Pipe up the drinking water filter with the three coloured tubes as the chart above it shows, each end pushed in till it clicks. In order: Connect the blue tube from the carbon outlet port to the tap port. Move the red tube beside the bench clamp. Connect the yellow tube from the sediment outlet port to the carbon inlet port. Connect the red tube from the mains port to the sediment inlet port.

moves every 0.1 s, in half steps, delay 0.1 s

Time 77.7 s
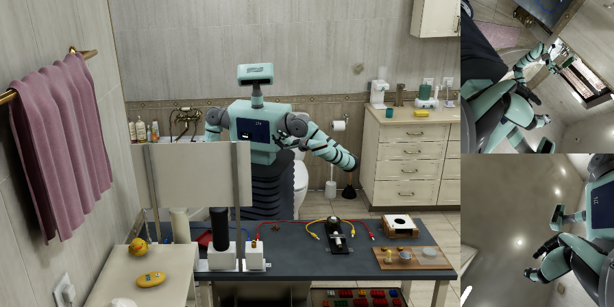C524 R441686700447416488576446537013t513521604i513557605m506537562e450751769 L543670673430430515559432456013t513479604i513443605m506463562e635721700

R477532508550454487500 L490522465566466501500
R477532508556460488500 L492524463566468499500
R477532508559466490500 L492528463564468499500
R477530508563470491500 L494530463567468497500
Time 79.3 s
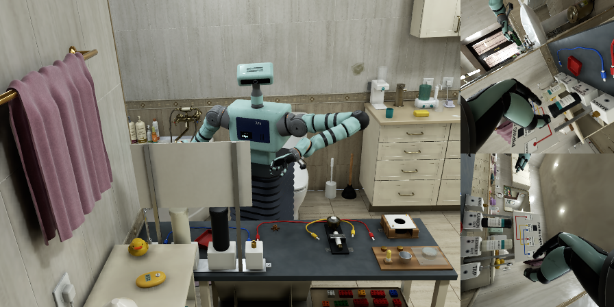C524 R427711698465538414557437448013t513521604i513557605m506537562e433741811 L540705642472543414596506472013t513479604i513443605m506463562e641664692

R490512497550496507500 L496538485552486487500
R488514497559494508500 L492544485560484484500
R487516495563494509500e396400459 L489542491556488484500
R487516495565492509500e403386449 L490536495548492485500
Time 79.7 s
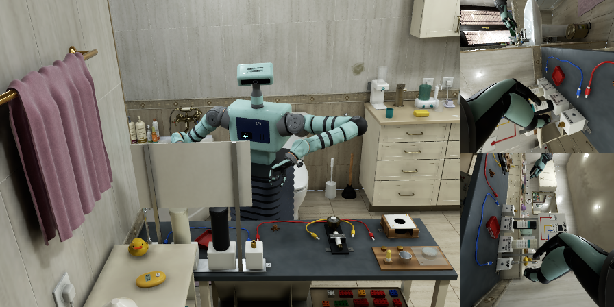C524 R426715697465564432563461432013t513521604i513557605m506537562e420731806 L539714639485572432598505483013t513479604i513443605m506463562e638667685

R486514497557492508500 L494524495534492487500
R490510499548492507500 L498514500521494492500
R494506499534494506500 L500504504512498497500
R498502502522496502500 L502498504
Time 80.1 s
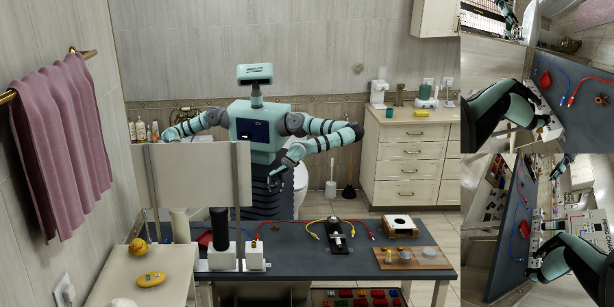C524 R422720697463585461568496427013t513521604i513557605m506537562e402707795 L538720638494587450599500488013t513479604i513443605m506463562e633671678

R500500502512498501500
hold
hold
hold
hold
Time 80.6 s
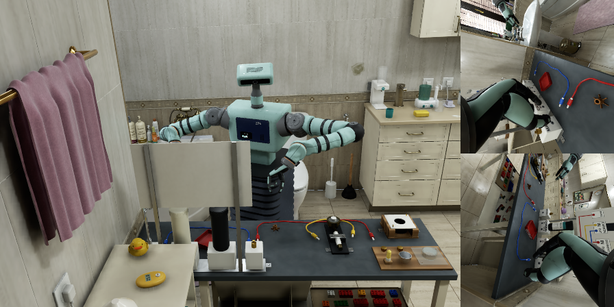C524 R422720697463586466569500427013t513521604i513557605m506537562e401704793 L538720639494587451599500488013t513479604i513443605m506463562e633671678

R502496502 L502496502
R502494504
L502494504
hold
R502498502
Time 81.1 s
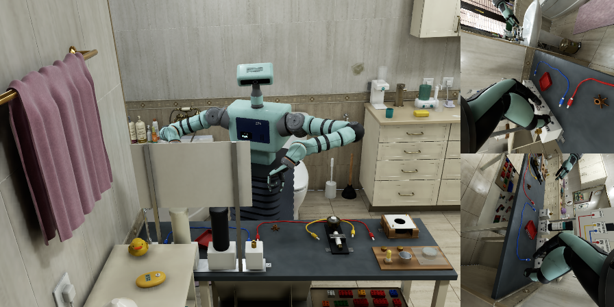C524 R422720697463586466569500427013t513521604i513557605m506537562e401704793 L538720639494587451599500488013t513479604i513443605m506463562e633671679

hold
B502501502
B508503512
B519507528
L501502494 B529511543
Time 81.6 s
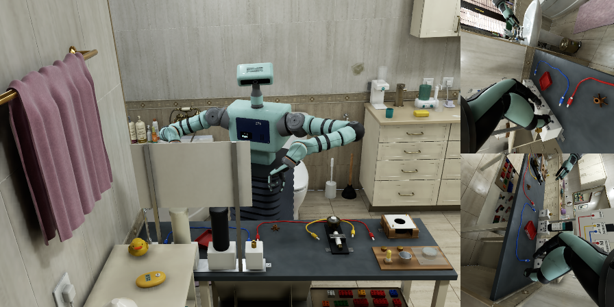C524 R424719693464586464571500429013t513521604i513557605m506537562e400704783 L542719638495586450600500491013t513479604i513443605m506463562e636671678

B537514555
B542517563
B545518567
B544518567
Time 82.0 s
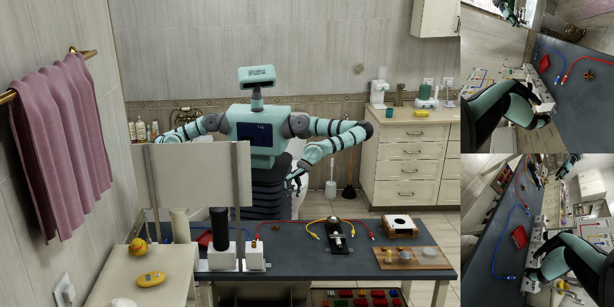C524 R437720656471587459582500442013t513521604i513557605m506537562e398704740 L563720622504587450600500508013t513479604i513443605m506463562e649671680

R503494506500500500500 B541516561
B535514552
B526510539
B515506523
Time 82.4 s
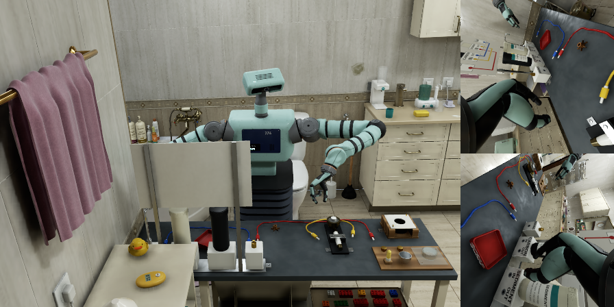C524 R456720626478587456590501456013t513521604i513557605m506537562e402704709 L585720612511587452597500524013t513479604i513443605m506463562e659671684

hold
hold
R495496510
hold
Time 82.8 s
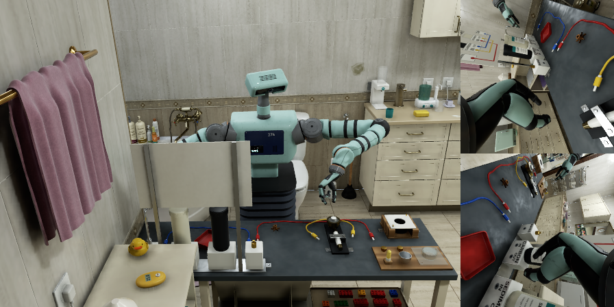C524 R461719620480586454592500460013t513521604i513557605m506537562e404704700 L591719612513587452596501528013t513479604i513443605m506463562e662671685

hold
hold
hold
hold
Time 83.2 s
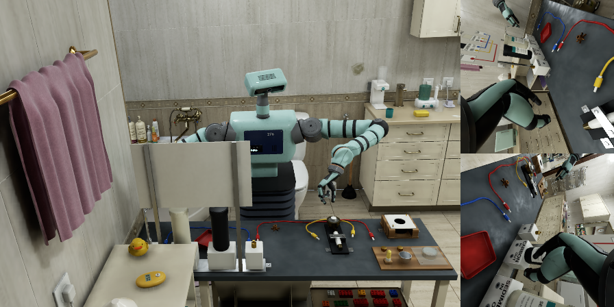C524 R461720619480587455592501460013t513521604i513557605m506537562e404704700 L591720611513587452596500528013t513479604i513443605m506463562e662671684

hold
hold
R488506503 L488502503500502500500
R474518503 L474510503500504500500
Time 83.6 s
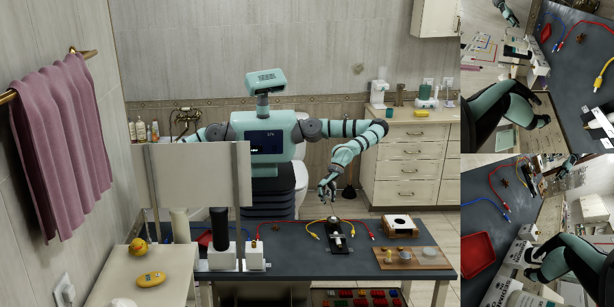C524 R461720620480587454592500460013t513521604i513557605m506537562e404704701 L590720612513587452596500528013t513479604i513443605m506463562e662672684

R453532507498500500500 L451518507498508500500
R432546513496502502500 L428526510498510500500
R414560517e503534571 L408532514498514500500
R404570516498502502500e509540569 L398536515498516500500
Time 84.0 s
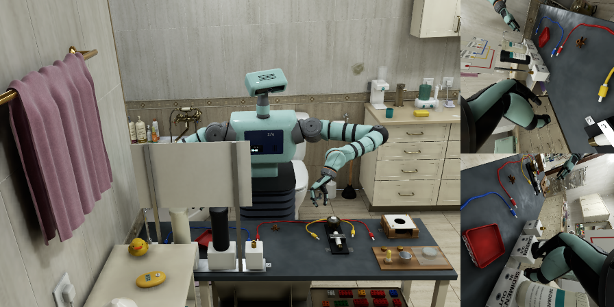C524 R449729622479586453591500459013t513521604i513557605m506537562e403710714 L578725613510586451598500521013t513479604i513443605m506463562e657682673

R400574515498502502500e514540562 L394540515498516500500
R400572515496502504500 L394540515498516500500
R410564517 L396538515498516500500
R424554514498502502500 L396540515496516500500
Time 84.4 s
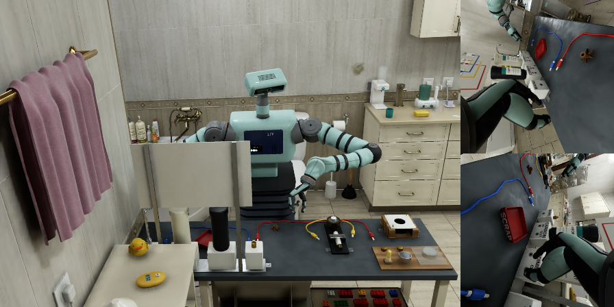C524 R427745625478585451591499459013t513521604i513557605m506537562e406717726 L554734615505586449600500509013t513479604i513443605m506463562e643698659

R447538510 L396540515496516502500
R467522507 L396540515498516502500
R485508504 L396540515498516500500
L400538515498516500500
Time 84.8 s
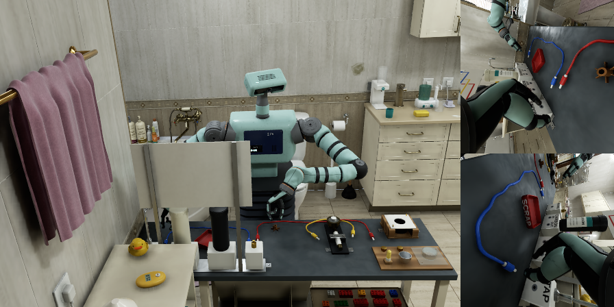C524 R417753626478584451591499458013t513521604i513557605m506537562e408719728 L533743618499585447600500499013t513479604i513443605m506463562e628707651

L410534515498514502500
L424530512498512502500
L447520508498510502500
L469512507
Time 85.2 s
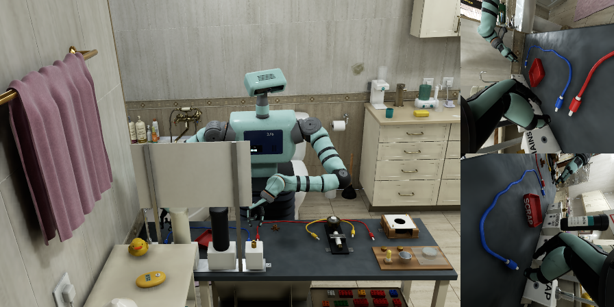C524 R416753626478584451591500458013t513521604i513557605m506537562e408719728 L511752621494584446599499487013t513479604i513443605m506463562e608715647

L488504503500502502500
hold
hold
hold
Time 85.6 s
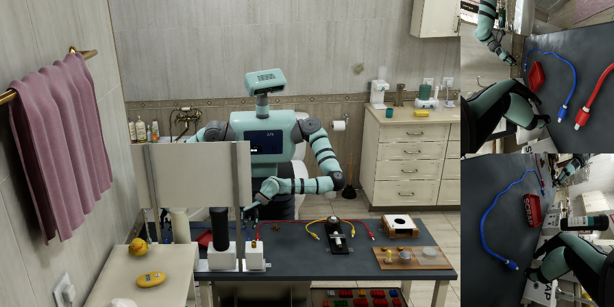C524 R416753626478584451591500458013t513521604i513557605m506537562e408719728 L508753621492584446599500486013t513479604i513443605m506463562e606716647

hold
hold
R502496500 L504496500
hold
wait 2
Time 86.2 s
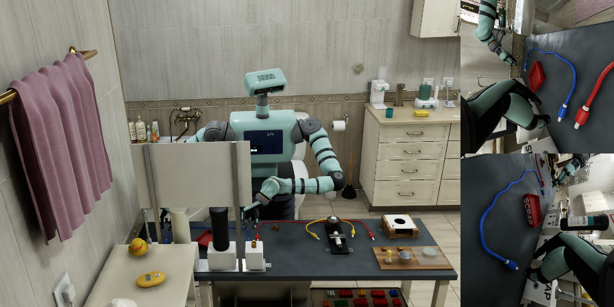C524 R416753626478584451591500458013t513521604i513557605m506537562e408719727 L508753621492584446599500486013t513479604i513443605m506463562e607716647

R500508504 L500510502
R495524506500498500500 L498524502
R495540506500496500500 L496542504
R495550506 L496552504
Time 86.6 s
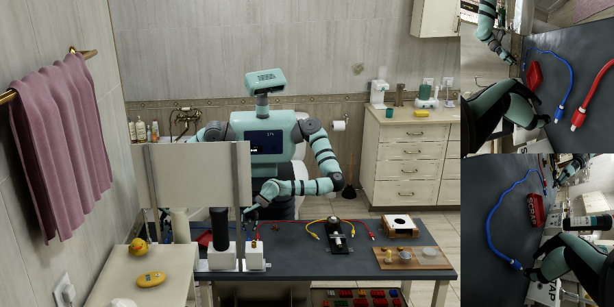C524 R415759627479584451591499459013t513521604i513557605m506537562e409722728 L507759621492584447599500486013t513479604i513443605m506463562e606719649

R498548504498498502500 L498548502
R502538502 L502538502
R502522502 L504524502
R502510502 L502512502
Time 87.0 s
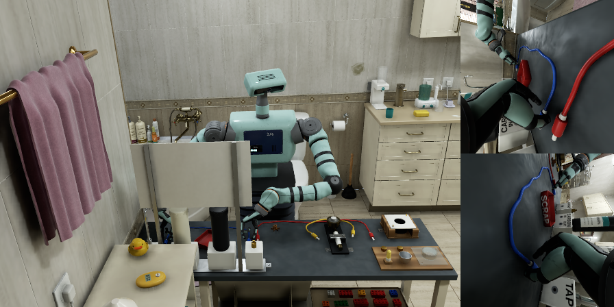C524 R414767627479584450592499460013t513521604i513557605m506537562e412726728 L507767621492584447599500486013t513479604i513443605m506463562e605723651

hold
L502498502
Li499500500
hold
Rt500503500i500498500 Lt500497500i499502500
Rt500505500i500495500 Lt500495500i500505500
L504496502
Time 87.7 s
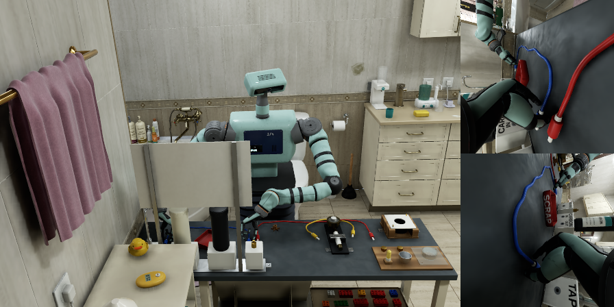C524 R414768627479584450592500460010t513523604i513556605m506537562e413727728 L507768621492584446599500486011t512477605i512444605m506463562e604724652

Rt500504500i500495500 Lt501495500i501505500m499500500
Rt500504500i500495500 Lt501496500i501505500
Rt499504500i500495500 Lt500496500i500505500
Rt499504500i500495500 Lt500496500i500505500
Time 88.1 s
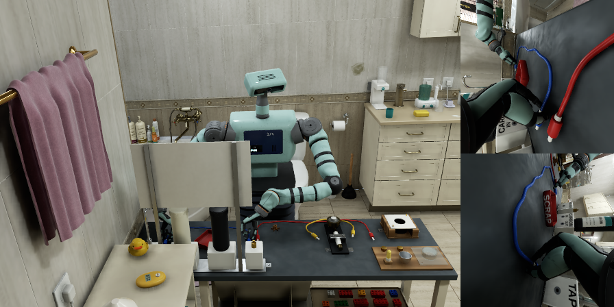C524 R414768627479584450592500460003t513528605i513550606m506537562e413727728 L507768621492584446599500486003t513472604i513450606m505463562e605724652

Rt500504500i501494500 Lt500496500i501506500
Rt500505500i501494500 Lt500495500i501506500
Rt500506500i500499500 Lt500496499i501505498
Rt500507499i500500499 Lt501490497i502511496m500500498
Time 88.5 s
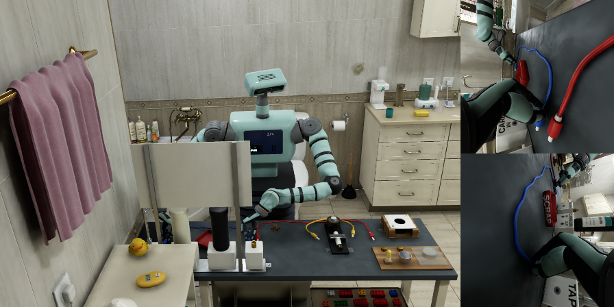C524 R414768627479584450592500460000t512530605i514547606m506537562e413727728 L507768621492584446599500486000t513470605i514453606m505463562e605724652

Rt500506499i500497499 Lt501488496i502512496m500500497
Rt501509497i502489497m499500499 Lt500492498i501509498
Rt501513496i502485495m500500497 Li501510497m501500497
R502494502 L502496502i501509497
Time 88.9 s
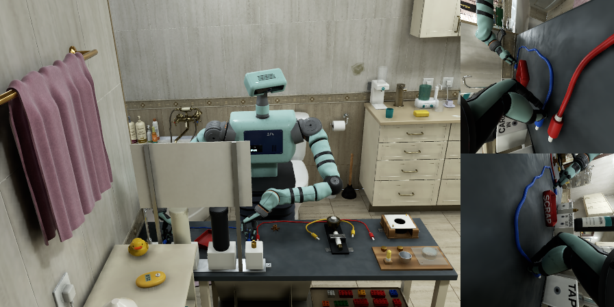C524 R414768627479584450592500460000t512531606i514546606m505537562e413727728 L507768621492584446599500486000t513470605i514454606m505463560e605724652

R502480502t501509497i502490497m500500497 L500480502m500500497
R502464502m500500497 L500464500
R502456502 L502456502m500500498
R502458502m500500497 L504458502
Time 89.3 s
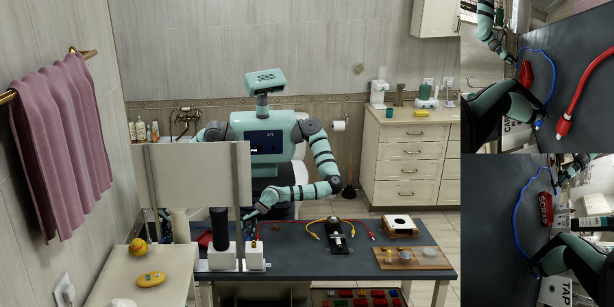C524 R414763627478584450592500460000t512531605i514545606m505537558e411725728 L506763621492584446599500486000t513469605i513454606m505463557e605722650

R502474504 L502472502
hold
hold
R502496500
R502494502e502506496 L502494502
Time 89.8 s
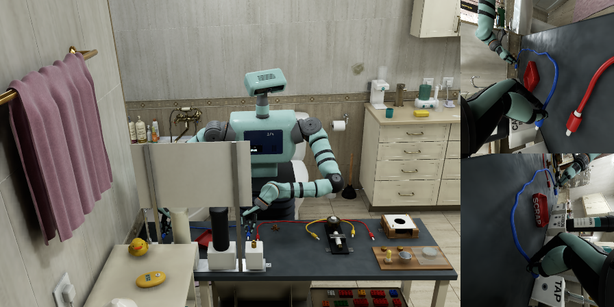C524 R414760627479584450592500460000t513531605i514545606m505537556e409722728 L507759621492584446599500486000t513469605i513454606m506463556e605719649

R497482506502496502500 L502484504
R493468509503490506500 L499470508500502500500
R489450511507482511500 L495452510500506500500
R487438511510474515500 L491440511500510500500
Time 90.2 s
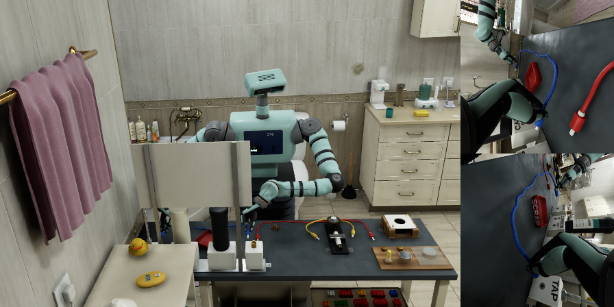C524 R413755629479584450594503465000t513531605i514545606m505537556e406717728 L506755622491584447599500485000t513469605i513454606m506463556e605716647

R483442506514464524500t501510497i501490496 L479444508500512500500
R480458500515458530500t501511497i501489496 L466460500500514500500
R481484492515456532500 L452484493500514500500
R484504484511458531500 L441506488500514500500
